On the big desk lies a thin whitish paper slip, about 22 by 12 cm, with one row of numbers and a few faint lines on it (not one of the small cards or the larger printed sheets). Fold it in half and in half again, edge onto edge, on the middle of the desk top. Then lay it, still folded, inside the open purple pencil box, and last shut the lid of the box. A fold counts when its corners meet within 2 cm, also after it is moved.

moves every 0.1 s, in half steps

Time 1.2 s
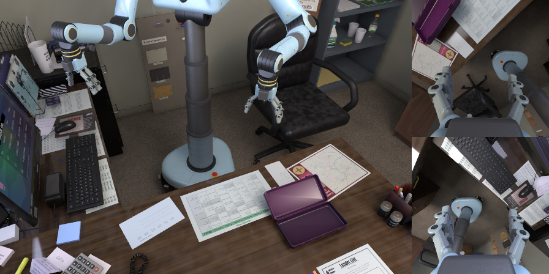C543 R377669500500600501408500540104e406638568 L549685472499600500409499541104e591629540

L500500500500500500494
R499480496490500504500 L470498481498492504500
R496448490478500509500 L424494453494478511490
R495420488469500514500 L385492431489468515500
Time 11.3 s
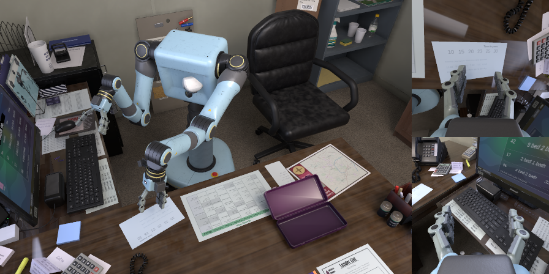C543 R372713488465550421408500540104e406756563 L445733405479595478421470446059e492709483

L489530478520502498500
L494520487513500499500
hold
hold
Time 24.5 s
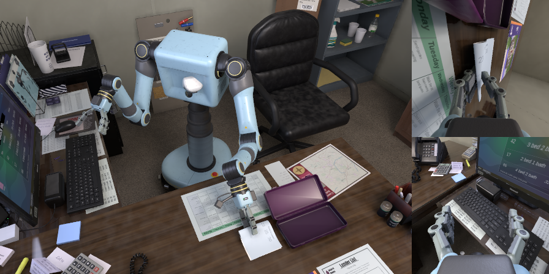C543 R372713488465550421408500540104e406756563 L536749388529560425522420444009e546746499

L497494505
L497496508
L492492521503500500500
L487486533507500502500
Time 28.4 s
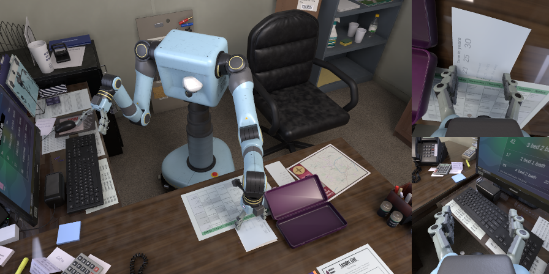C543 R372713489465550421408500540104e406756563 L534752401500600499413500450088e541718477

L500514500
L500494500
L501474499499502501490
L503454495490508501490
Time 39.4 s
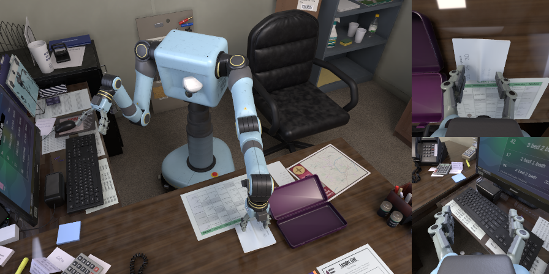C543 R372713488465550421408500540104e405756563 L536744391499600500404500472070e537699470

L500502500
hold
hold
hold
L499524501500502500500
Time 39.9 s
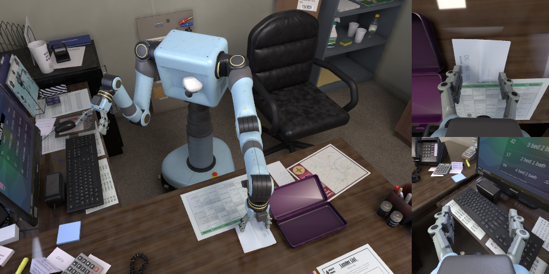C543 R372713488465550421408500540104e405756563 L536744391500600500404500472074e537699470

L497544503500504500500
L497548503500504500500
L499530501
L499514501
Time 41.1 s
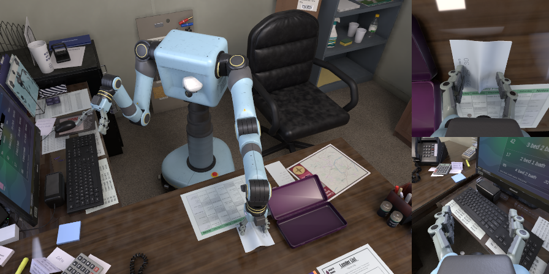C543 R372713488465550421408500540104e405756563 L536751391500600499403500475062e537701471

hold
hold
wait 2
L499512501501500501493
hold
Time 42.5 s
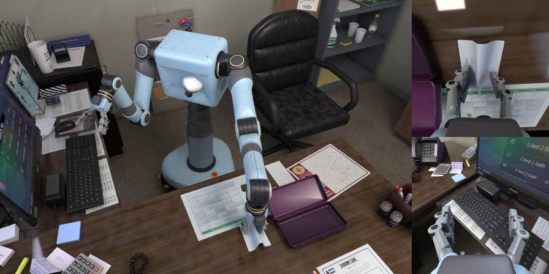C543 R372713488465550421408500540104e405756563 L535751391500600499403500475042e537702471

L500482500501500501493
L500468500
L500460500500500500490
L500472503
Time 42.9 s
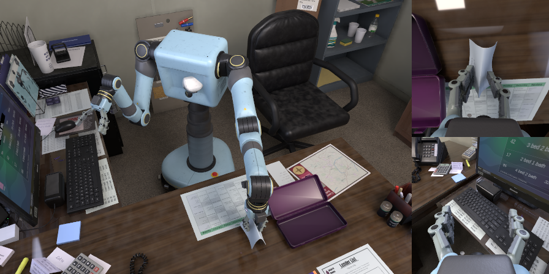C543 R372713488465550421408500540104e405756563 L535746391499600500403499475029e537700470

L500480500500500500490
L501488501500500500490
L500492500500500500490
L501496501500500500492
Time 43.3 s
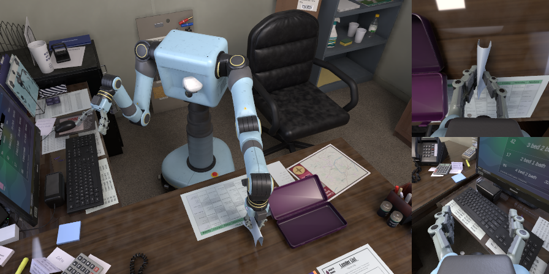C543 R372713488465550421408500540104e405756563 L535743391499600500403499475006e537699470

L500492500500500500495
L501486501
L499480501
L499476501
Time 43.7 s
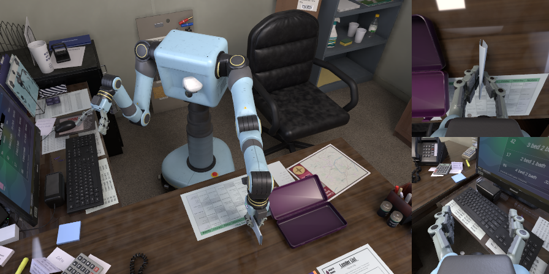C543 R372713488465550421408500540104e405756563 L535740392499600500403499475002e537698470

L500480500
hold
L501498501
hold
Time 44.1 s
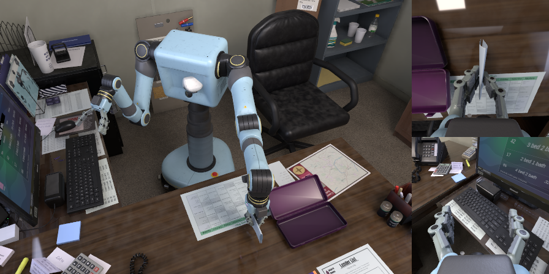C543 R372713488465550421408500540104e405756563 L536738391499600500403500475002e536696470

hold
hold
L500498494490474504500
L501496489481450509500
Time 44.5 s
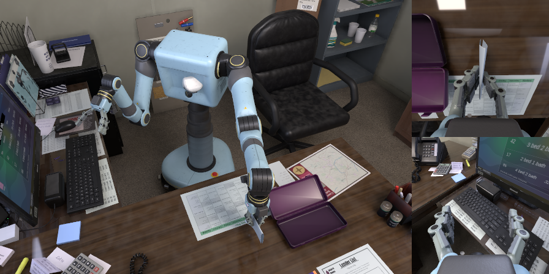C543 R372713488465550421408500540104e405756563 L535738391499600498405498470002e537698470

L502496487475436511500
L501494489477436513500
L501496489477436513500
L501496489477436513500
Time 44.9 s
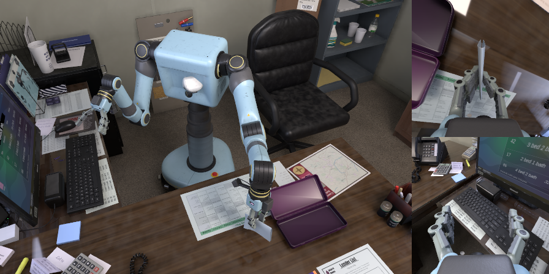C543 R372713488465550421408500540104e405756563 L536737388495597478431481430002e543710474

L501498489475436511500
L499496487475436511500
L499496487477436513500
L499496487477436513500
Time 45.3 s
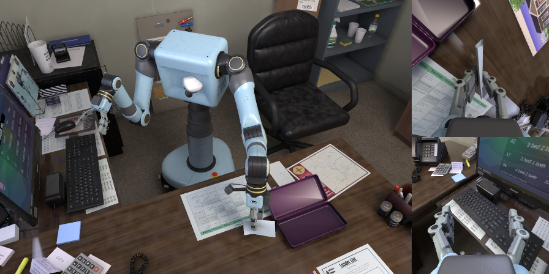C543 R372713488465550421408500540104e405756563 L536737386500593463464466413002e545719478

L499496487475436511500
L499496487475436511500
L499496487474438513500
L499496487472440511500
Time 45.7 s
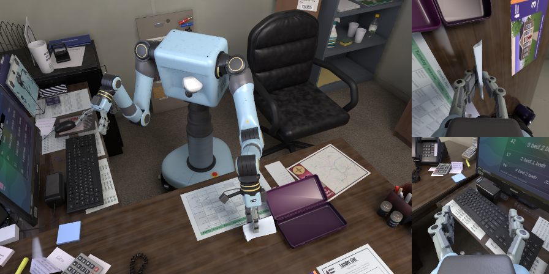C543 R372713488465550421408500540104e405756563 L536736383512586450507449414002e543724481

L501500486463454503500
L501502486455470494500
L505504485446484484500
L505506488442494479500
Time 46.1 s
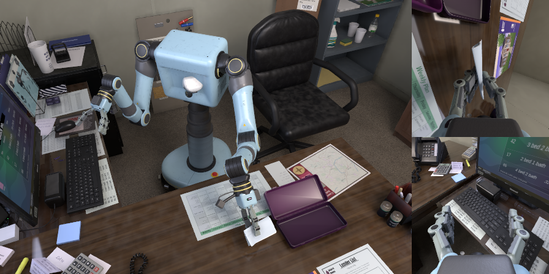C543 R372713488465550421408500540104e405756563 L536736380527568432525427436002e541734487

L502514496452500481500
L497522505467502487500
L493528517486502493500
L490534525501500499500
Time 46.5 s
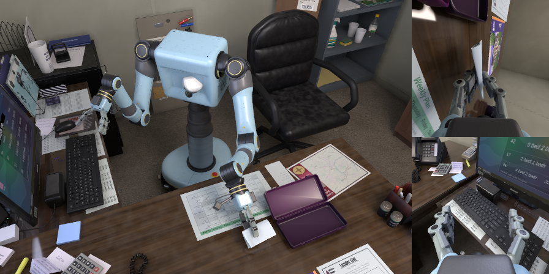C543 R372713488465550421408500540104e405756563 L536741381532547418518412456002e543745497

L490534528511500504500
L488532526515500505500
L491528526518500508500
L491524524518500508515
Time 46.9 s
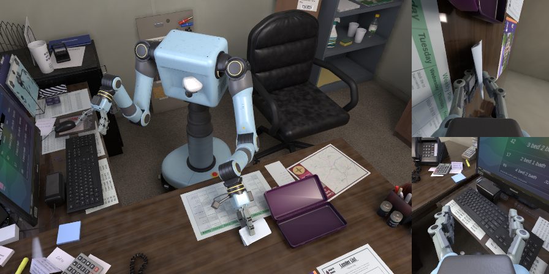C543 R372713488465550421408500540104e405756563 L533748387530557423521418447002e543747499

L495512515512500505500
L497502508
L497494505
L497498508
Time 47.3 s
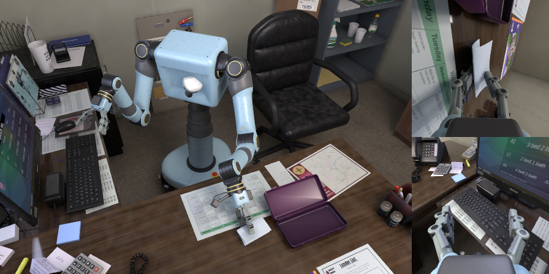C543 R372713488465550421408500540104e405756563 L533748389529560425522420444018e543747499

L492492521504500502500
L488486532505500503500
L485480537508500503500
L485478537512500505508
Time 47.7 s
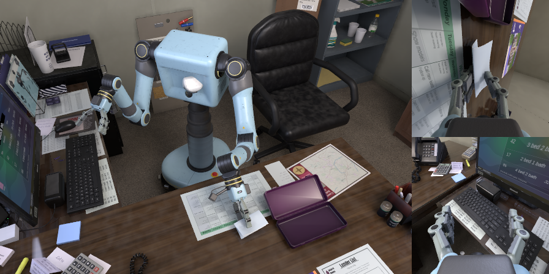C543 R372713488465550421408500540104e405756563 L531746394528563427523422442018e543748500

L488464529525500510500
L494448521539498517504
L505446514550500520500
L516458515557500522490
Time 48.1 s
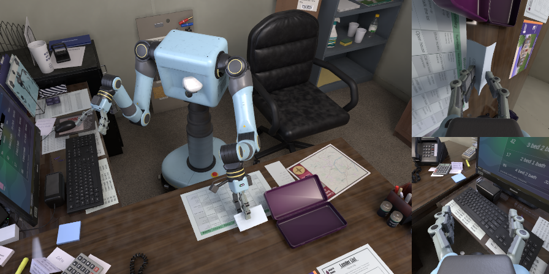C543 R372713488465550421408500540104e405756563 L529738399522580444530440426023e542739491

L529476515552500523500
L537490515544500525491
L541502517527502524493
L540502515513504521500
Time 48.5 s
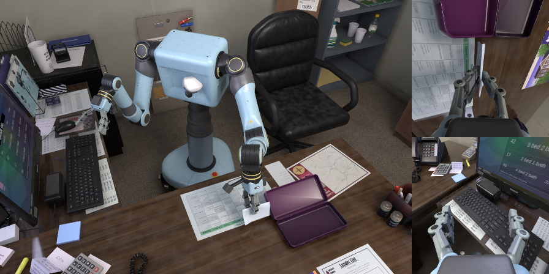C543 R372713488465550421408500540104e405756563 L537736402505596472536472411003e549725482

L525502510503502513500
L510498505
hold
hold
hold
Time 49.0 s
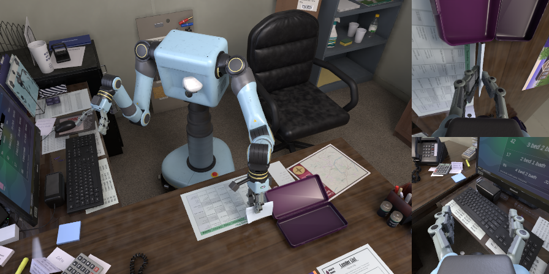C543 R372713488465550421408500540104e405756563 L539736403501596472537474411003e554725483

L500500500
L496500498
L481496487
L465494475499500499500
L463496464488500492500
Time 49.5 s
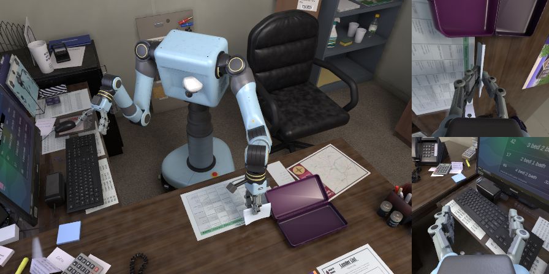C543 R372713488465550421408500540104e405756563 L536736400501596472537474411003e550724481

L474502459474498483500
L489508454458496473500
L497512452448496468500
L501522456445498468500
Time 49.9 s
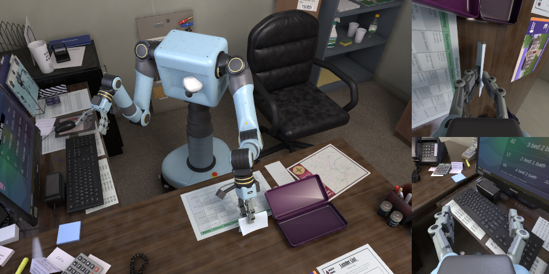C543 R372713488465550421408500540104e405756563 L532737391516585450532448421003e542731484

L503526468449498473500
L501530486466498482500
L499528501485500492500
L496526511501500499500
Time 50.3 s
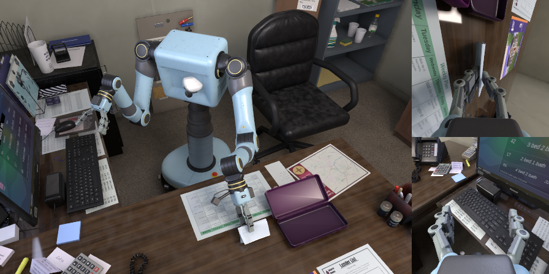C543 R372713488465550421408500540104e405756563 L532743387527569432525427436003e541741492

L496524514508500503515
L497510505508500503500
L503494495504500502530
L507482486501500501500
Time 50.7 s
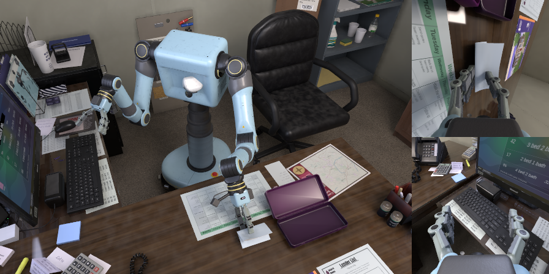C543 R372713488465550421408500540104e405756563 L531746388525572435526430433022e541740492

L507480486500500500525
L507484486500500500500
L505486490
L498492507504500502500
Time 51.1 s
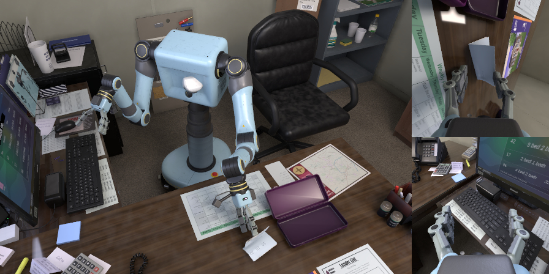C543 R372713488465550421408500540104e405756563 L533742385525572435526431433054e541737489

L490500528508500503500
L482502543510500505500
L480498550512500505500
L482482543525500510500
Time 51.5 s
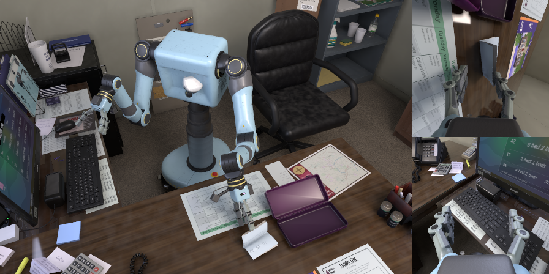C543 R372713488465550421408500540104e405756563 L531742391524576439528435429054e541739491

L488466532539500517500
L493456517551500522500
L496462511557500522500
L498472507540500515500
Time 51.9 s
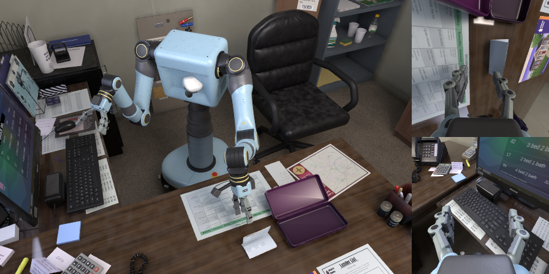C543 R372713488465550421408500540104e405756563 L528735397513594467534465413054e538725480

hold
L501498501
hold
hold
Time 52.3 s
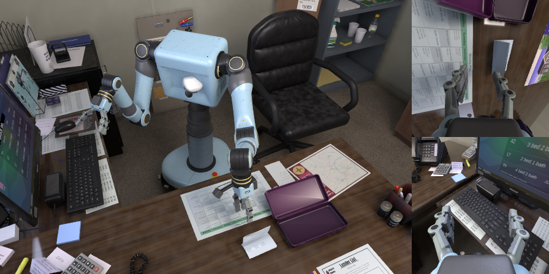C543 R372713488465550421408500540104e405756563 L528734397510596474535472410054e537721478

hold
hold
hold
L500504484503496503482
L501512467505494503464
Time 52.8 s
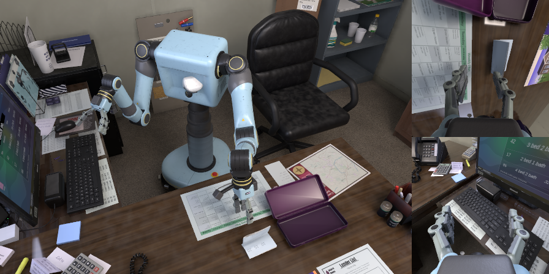C543 R372713488465550421408500540104e405756563 L528735395509596476537474411052e537720478

L501518456507492505500
L503522452505494503460
L505528445504496502464
L508538442
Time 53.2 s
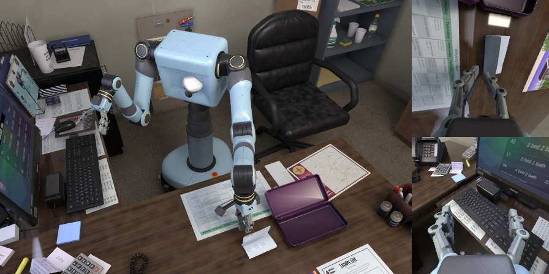C543 R372713488465550421408500540104e405756563 L529740385509598481540479411001e533709473

L507542459
L507540478497500500500
L505536488
L505536490
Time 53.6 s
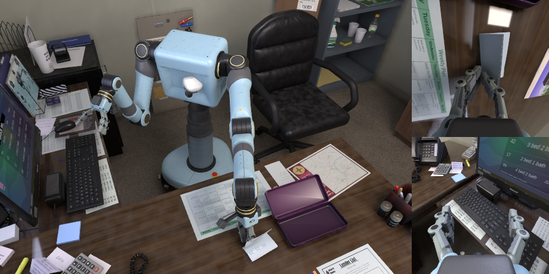C543 R372713488465550421408500540104e405756563 L530747380509598480540478411000e531701471

L502532493
L502528496
L500518497
L501514499
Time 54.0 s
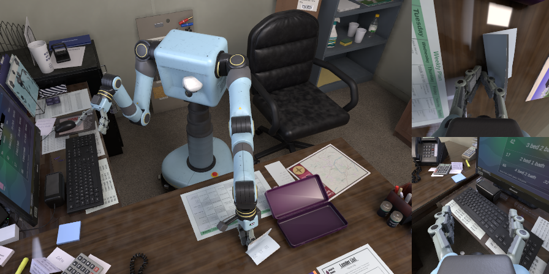C543 R372713489465550421408500540104e405756563 L530751380509597479540477411000e530699470

L501488501
L504460507501500501500
L523440525508500503500
L541440546514500507500
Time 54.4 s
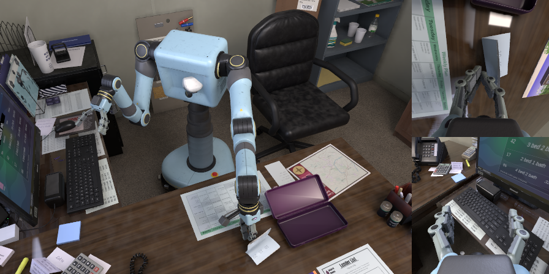C543 R372713488465550421408500540104e405756563 L531745381508598482540480411000e532701470

L537466539514500507500
hold
hold
L499498501
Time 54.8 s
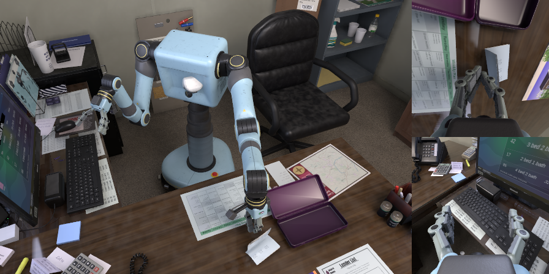C543 R372713488465550421408500540104e405756563 L536741386505599487541486410000e536702471

hold
hold
hold
L504478510489488496512
L509462519478476493531
